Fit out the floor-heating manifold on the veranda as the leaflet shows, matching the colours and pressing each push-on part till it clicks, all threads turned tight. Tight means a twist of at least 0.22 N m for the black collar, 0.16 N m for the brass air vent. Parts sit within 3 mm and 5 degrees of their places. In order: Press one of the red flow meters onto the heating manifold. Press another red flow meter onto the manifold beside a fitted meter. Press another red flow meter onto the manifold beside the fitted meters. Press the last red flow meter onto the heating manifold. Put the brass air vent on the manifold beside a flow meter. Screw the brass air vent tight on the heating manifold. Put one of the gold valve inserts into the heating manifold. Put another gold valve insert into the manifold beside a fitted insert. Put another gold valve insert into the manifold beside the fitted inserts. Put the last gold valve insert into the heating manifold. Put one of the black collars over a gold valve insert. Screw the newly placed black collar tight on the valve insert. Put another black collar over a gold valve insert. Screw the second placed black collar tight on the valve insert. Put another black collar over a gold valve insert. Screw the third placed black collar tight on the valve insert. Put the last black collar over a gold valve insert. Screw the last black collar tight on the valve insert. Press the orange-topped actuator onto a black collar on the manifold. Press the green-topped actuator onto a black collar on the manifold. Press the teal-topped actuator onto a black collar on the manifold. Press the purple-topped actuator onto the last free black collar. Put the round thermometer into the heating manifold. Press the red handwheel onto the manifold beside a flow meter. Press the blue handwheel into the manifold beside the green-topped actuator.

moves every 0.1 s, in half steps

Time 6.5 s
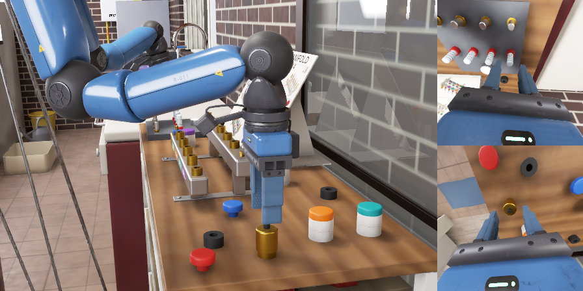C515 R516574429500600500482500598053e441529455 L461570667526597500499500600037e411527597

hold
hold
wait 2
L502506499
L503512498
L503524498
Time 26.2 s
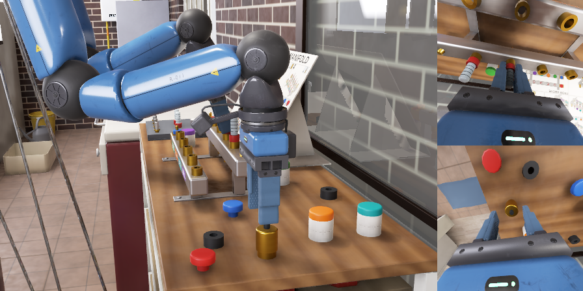C515 R515574428500600500482500598053e441529455 L503563525527596505482500598020e420529557

hold
L500516500
L500508500
L500502500
L500496500
hold
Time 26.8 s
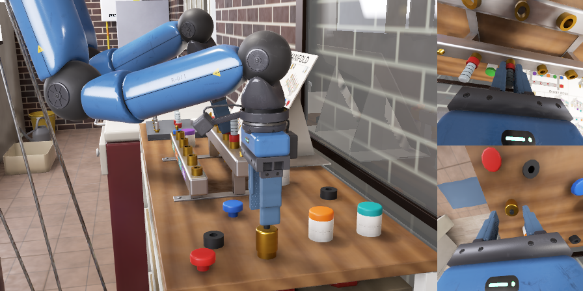C515 R515574428500600500482500598053e441529455 L503563525526597505482500598020e420529557

hold
hold
L500496500500500500513
hold
hold
hold
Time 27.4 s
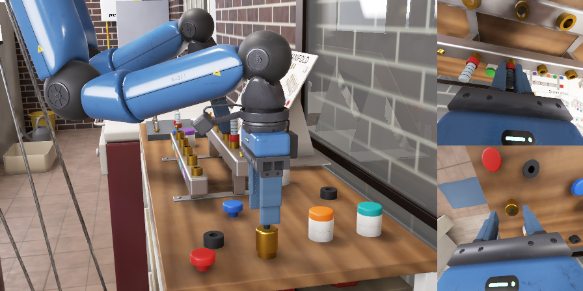C515 R515574428500600500482500598053e441529455 L503563525526597505482500598023e420529557

hold
L497500500
hold
hold
hold
L497476500
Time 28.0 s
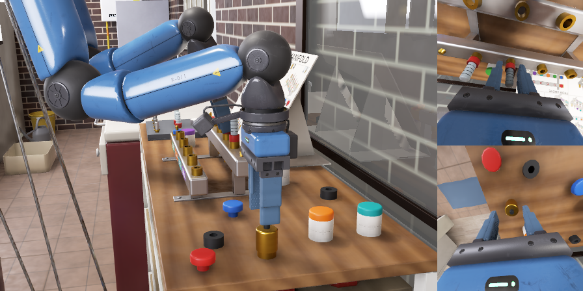C515 R515574428500600500482500598053e441529455 L503562525525597505482500598033e420529557

L496452498
L490434497500502497500
L487428500
L486440511502502496500
L486460524502502493500
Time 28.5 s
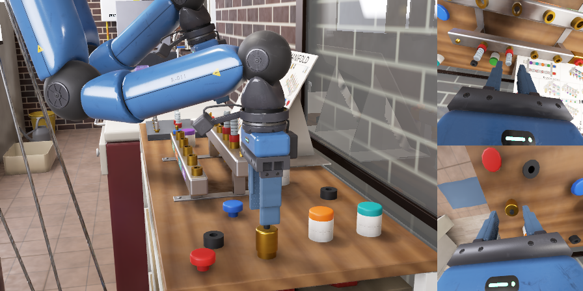C515 R515574428500600500482500598053e441529455 L500545526529596505484500599033e422528556

L481482548501502494500
L477496568
L475508585
L472516595
L470520599
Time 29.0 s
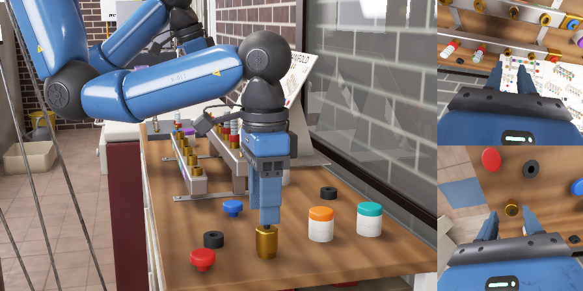C515 R515574428500600500482500598053e441529455 L493546547530595504484500599033e412531564

L472520598501500502504
L472520598501498502500
L471520596501498502500
L472520598
L470520599
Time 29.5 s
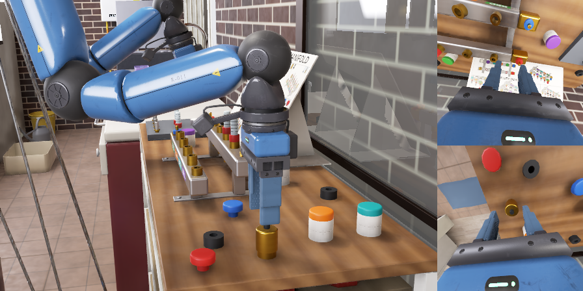C515 R515574428500600500482500598053e441529455 L486552574529596504484500599037e399533569

L470520599501498502500
L472520598
L472520598501500502500
L472520598500500503500
L473520599
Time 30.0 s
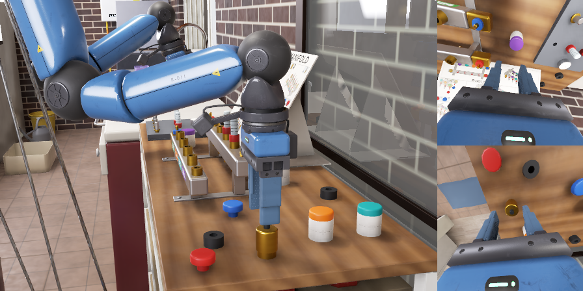C515 R515574428500600500482500598053e441529455 L478557601528596504484501599037e395533568

L473518599501498502500
L472520600
L472520600502498503500
L473518599
L472520598
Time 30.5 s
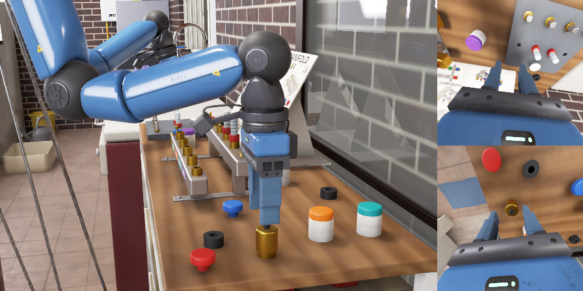C515 R515574428500600500482500598053e441529455 L470563628526596504483500598037e400533572

L475520588
L481522573501500502500
L487522548
L492520526
L497514510
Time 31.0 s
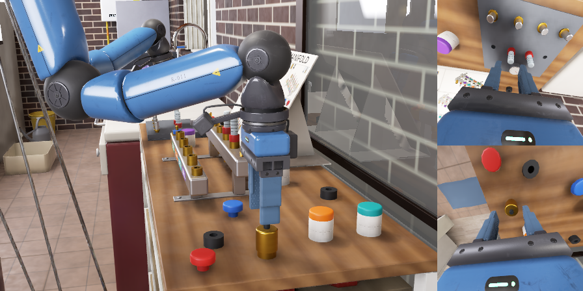C515 R515574428500600500482500598053e441529455 L466569642526597504483500598037e404532578

L501508502
L502504499
hold
hold
hold
hold
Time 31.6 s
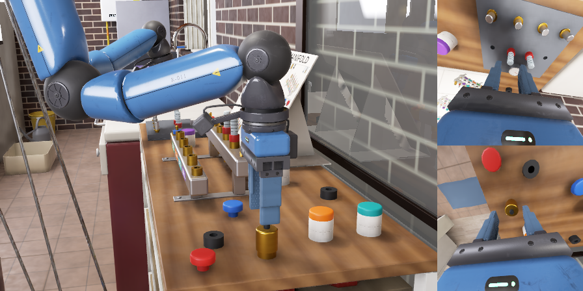C515 R515574428500600500482500598053e441529455 L466569642526597505483500598037e404532578

L500522500
L500544500
L499552498
L499550498
L500538500
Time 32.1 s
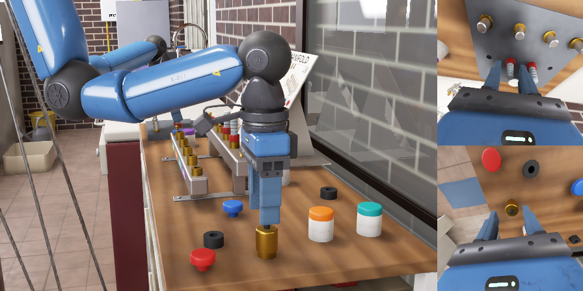C515 R515574428500600500482500598053e441529455 L466581642526597505483500598037e403532576

L500524500500498500463
L498516501
L498512501500500500500
L500506500
hold
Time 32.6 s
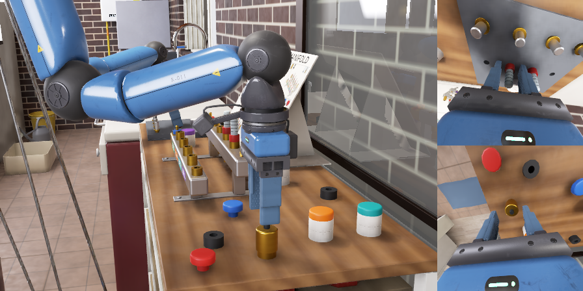C515 R515574428500600500482500598053e441529455 L466585642526597505482500598037e403532576

hold
hold
hold
hold
hold
hold
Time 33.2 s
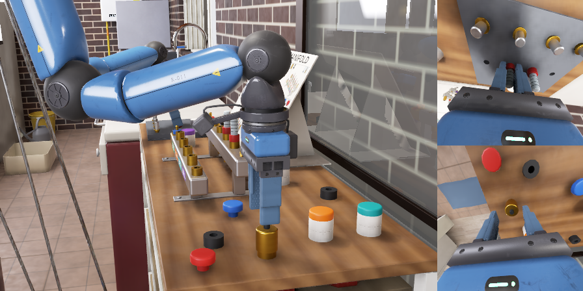C515 R515574428500600500482500598053e441529455 L466585642526597505482500598020e403532576

L499478498
L500460497
L505456486
L509460470
L517466444
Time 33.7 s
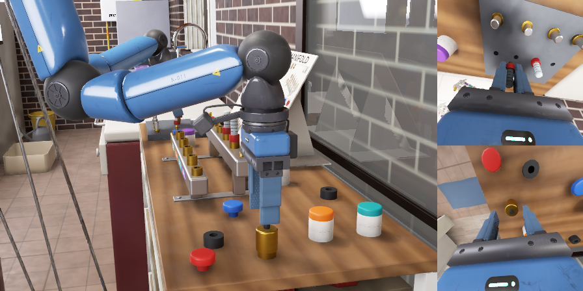C515 R515574428500600500482500598053e441529455 L468575638525597505482500598020e402532575

L526468419
L530468405
L531470403
L532470401
L531472400
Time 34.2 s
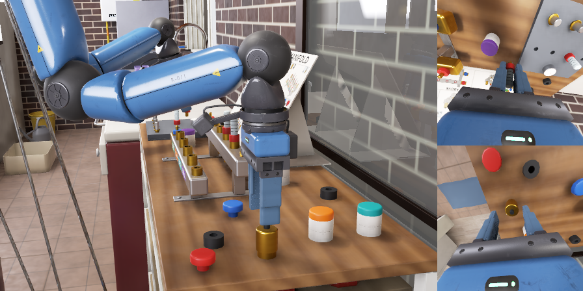C515 R515574428500600500482500598053e441529455 L476566612525597506482499598020e397533568

L531472400
L531472400
L532470401
L532472401498502501500
L534476400
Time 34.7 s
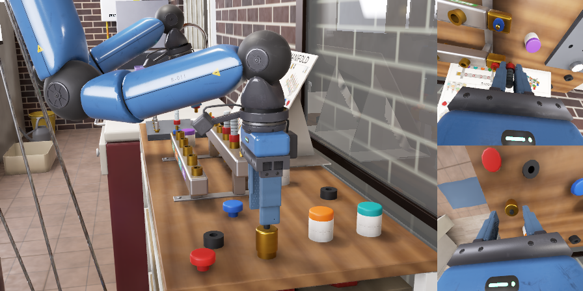C515 R515574428500600500482500598053e441529455 L484559585525597505482499598020e396533569

L535480399
L538482399
L538484399
L540488398
L540490401
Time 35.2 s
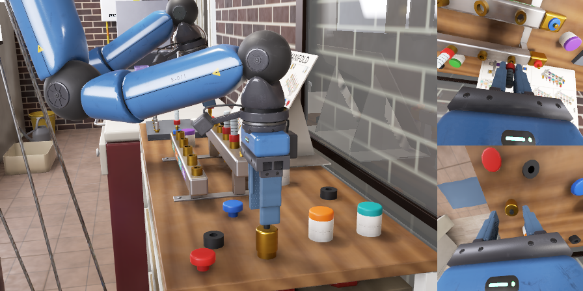C515 R515574428500600500482500598053e441529455 L494555557525597505482499598020e407532568

L534496413
L529502430
L519510452499500498500
L509514475
L501514492
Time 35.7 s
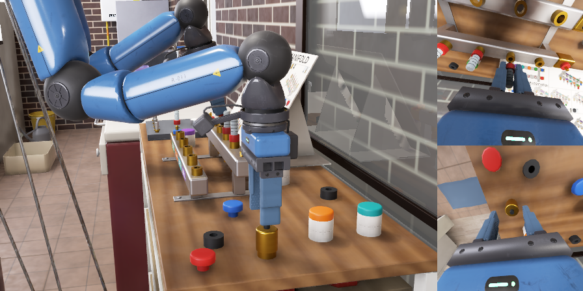C515 R515574428500600500482500598053e441529455 L500557543525597505482500598020e415531563

L502508499
hold
L500500500
hold
hold
hold
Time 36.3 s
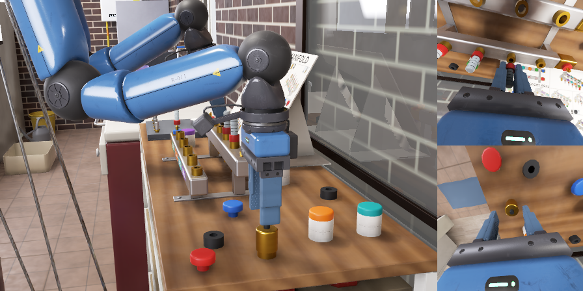C515 R515574428500600500482500598053e441529455 L500557543526597505482500598020e415531563

L498504501
L497510502
L498514501
L500518500
L499518498
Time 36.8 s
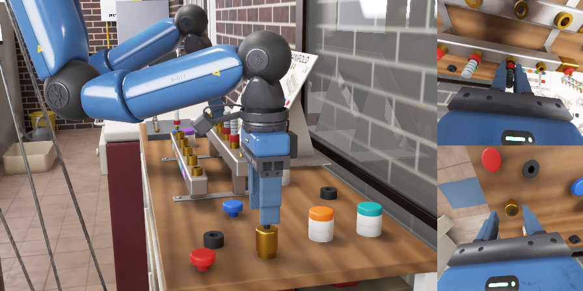C515 R515574428500600500482500598053e441529455 L499561543525597505482500598020e413531564

L499516498
L500510500
hold
hold
L497506500
L497512500
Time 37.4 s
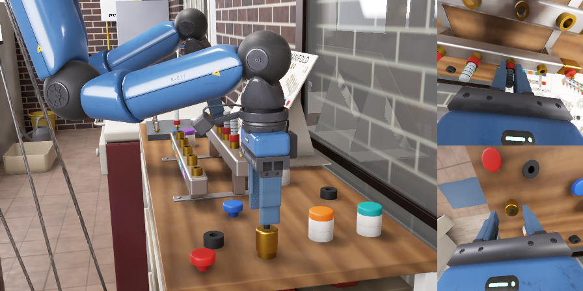C515 R515574428500600500482500598053e441529455 L500563543526596505482500598020e412531564

L497516500
L498520501500500503500
hold
L498520501
hold
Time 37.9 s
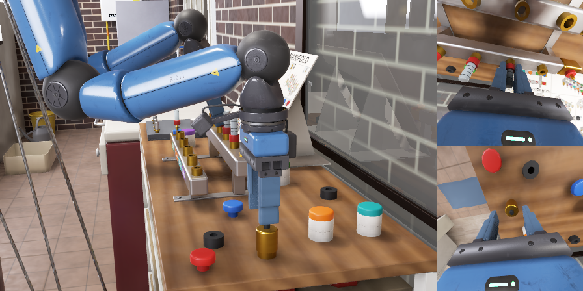C515 R515574428500600500482500598053e441529455 L500563543527596505482500598020e412531564

hold
L497514500
L497508500
L497502500
L497496500
hold
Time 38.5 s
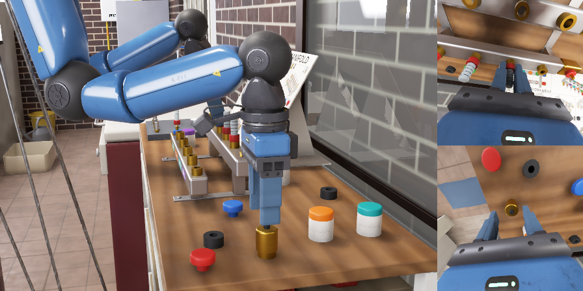C515 R515574428500600500482500598053e441529455 L500563543526597505482500598020e412531564

hold
hold
L497498500500500500500
hold
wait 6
L498498501500500500513
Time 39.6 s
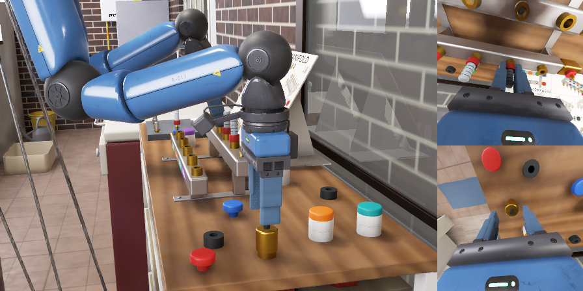C515 R515574428500600500482500598053e441529455 L500563543526597504482500598020e412531564

hold
hold
hold
L500500500
hold
hold
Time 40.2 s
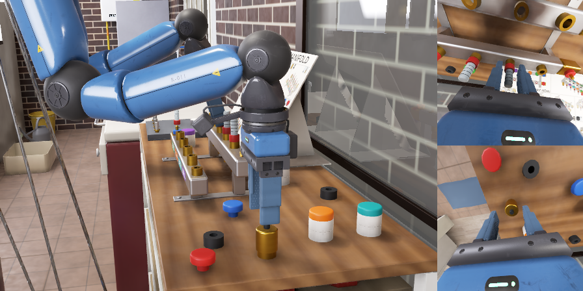C515 R515574428500600500482500598053e441529455 L500563543526597504482500598033e412531564

L498474497
L495446496
L490430497500502497500
L486428501502502496500
L485442514502502493500
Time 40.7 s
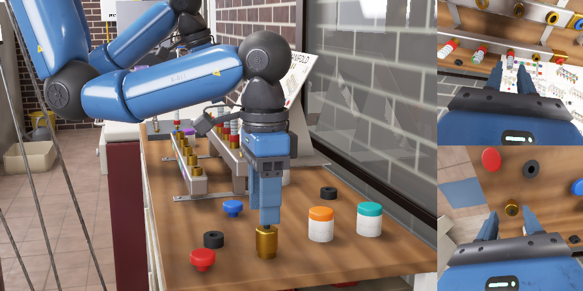C515 R515574428500600500482500598053e441529455 L497547543528596505483500599033e415531563

L485462529502502493500
L479482554
L475498575500500497500
L473512592
L470518599500500500504
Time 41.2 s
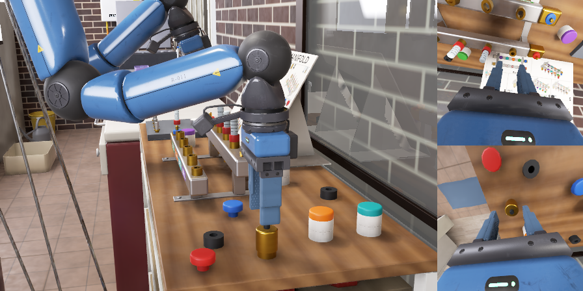C515 R515574428500600500482500598053e441529455 L491546562531595505484500599033e407532567

L470520602
L470522602500498503500
L470522599
L470522599
L472522600502500503500
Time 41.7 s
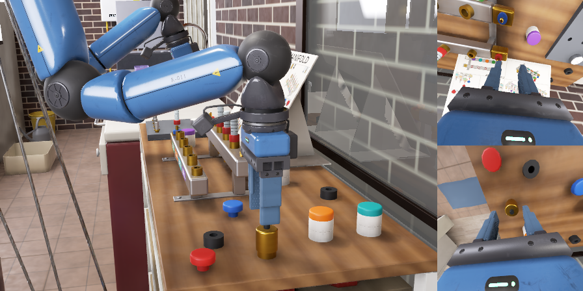C515 R515574428500600500482500598053e441529455 L483552590530595504484501599037e397533569

L471522603
L471522603501498502500
L471522603501498502500
L471520603
L470522602500500503500
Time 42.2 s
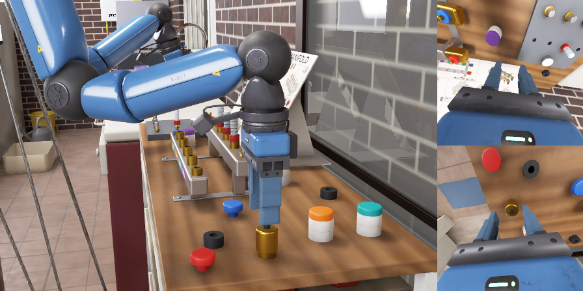C515 R515574428500600500482500598053e441529455 L475557617528596504483501599037e399533570

L470522602500498503500
L471520603502498503500
L471520603
L472522600
L474524591500500503500
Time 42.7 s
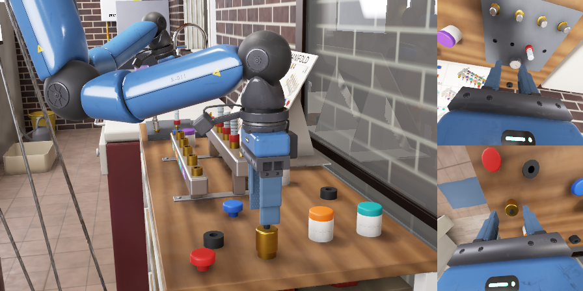C515 R515574428500600500482500598053e441529455 L467564645527596504483501598037e406532580

L479524577
L488522553501498502500
L494522528
L497516510
L498508501
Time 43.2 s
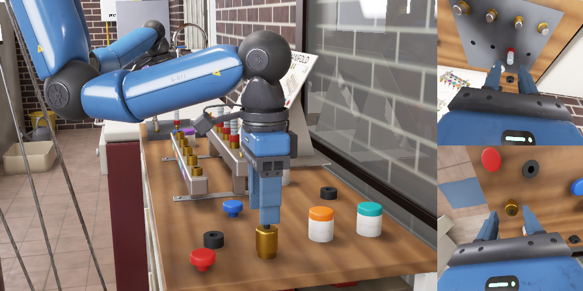C515 R515574428500600500482500598053e441529455 L464569655526597504482500598037e408530586

hold
hold
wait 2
L500500500
hold
hold
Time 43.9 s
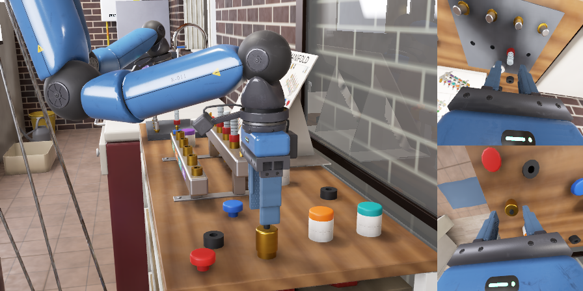C515 R515574428500600500482500598053e441529455 L464569655526597505482500598037e408531586

L500522500
L500544500
L500552500
L500550500
L499540498
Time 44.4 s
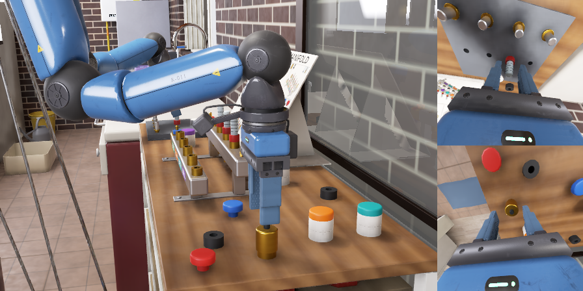C515 R515574428500600500482500598053e441529455 L464579655525597504482500598037e407531585

L499526498500500500463
L499516498
L500510500
L500506500
hold
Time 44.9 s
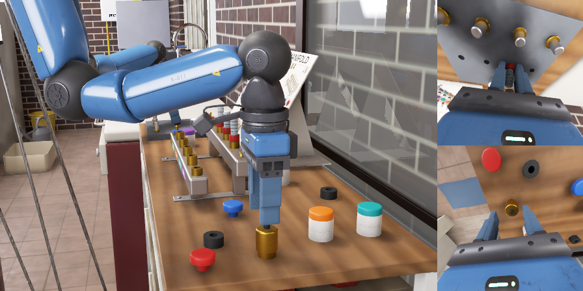C515 R515574428500600500482500598053e441529455 L464585655526597504482500598021e407531584

hold
hold
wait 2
L500480500
L500462497
L504458489
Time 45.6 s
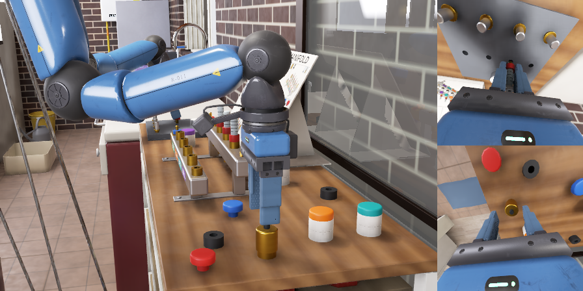C515 R515574428500600500482500598053e441529455 L464579654525597505482500598020e407531584

L509462475
L518466451
L525470428
L530474411
L532474407
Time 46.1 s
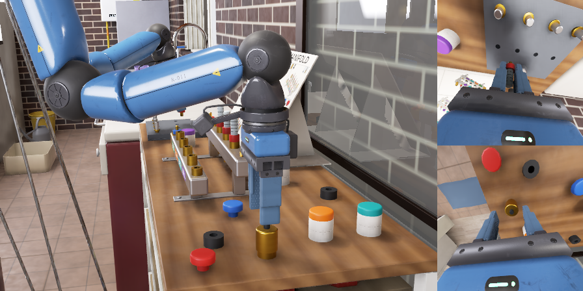C515 R515574428500600500482500598053e441529455 L470571637525597505482500598020e404532577

L533474406500502500500
L533474406
L532474407
L532472407
L532470407
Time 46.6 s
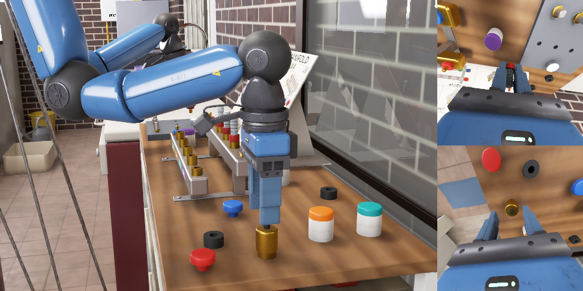C515 R515574428500600500482500598053e441529455 L479563611525597505482499598020e399533570

L533470406
L530470405
L530470405
L533472406
L533474406
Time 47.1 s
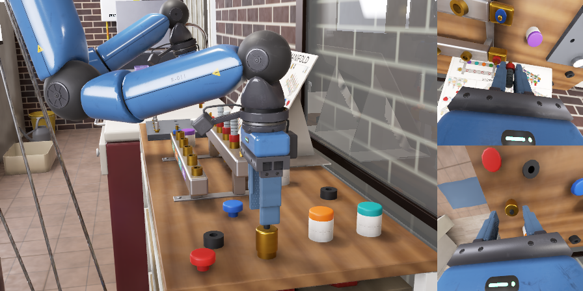C515 R515574428500600500482500598053e441529455 L486556587525597505482499598020e400533570

L536480406
L537490408
L533498419
L527506434
L517512457
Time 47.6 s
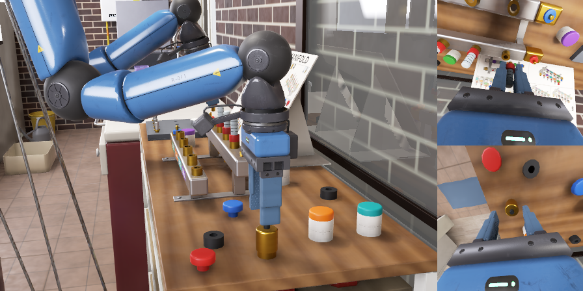C515 R515574428500600500482500598053e441529455 L496555563525597505482499598020e408532568

L508516478
L502514493
L500508500
L500504500
hold
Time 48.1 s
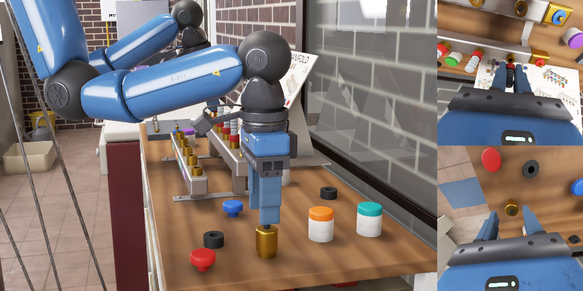C515 R515574428500600500482500598053e441529455 L496557561525597505482500598020e408532568

hold
hold
hold
L498502501
L498508501
L498514501
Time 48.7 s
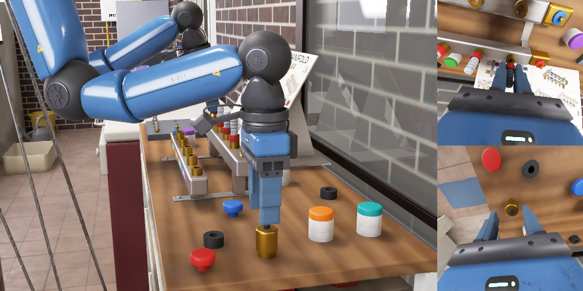C515 R515574428500600500482500598053e441529455 L496559561525597505482500598020e408532568

L500518500
L500518500
L499516498
L500510500
hold
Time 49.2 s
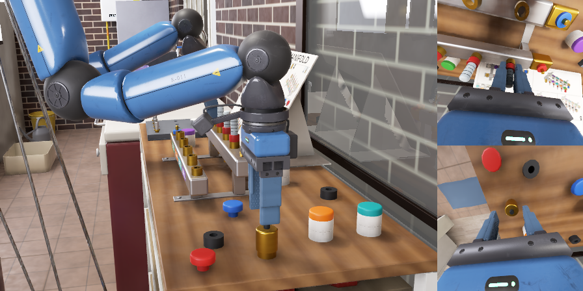C515 R515574428500600500482500598053e441529455 L496562561525597505482500598020e407532568

hold
L498506501
L498512501
L498518501
L498522501
hold
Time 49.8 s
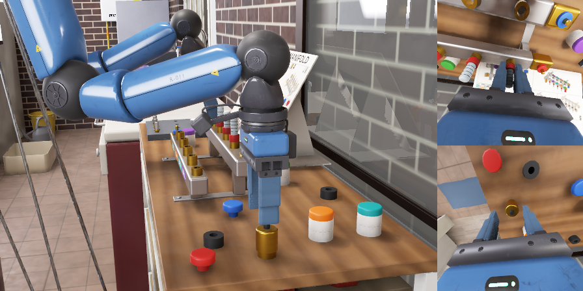C515 R515574428500600500482500598053e441529455 L496563561527596505482500598020e406532568

hold
L500514500
L498508501
L498502501
L497496500
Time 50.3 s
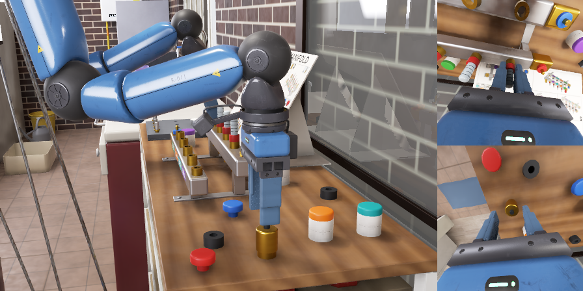C515 R515574428500600500482500598053e441529455 L496563562526596504482500598020e406532568

hold
hold
hold
R502506503 L500496500501500502513
R508514507
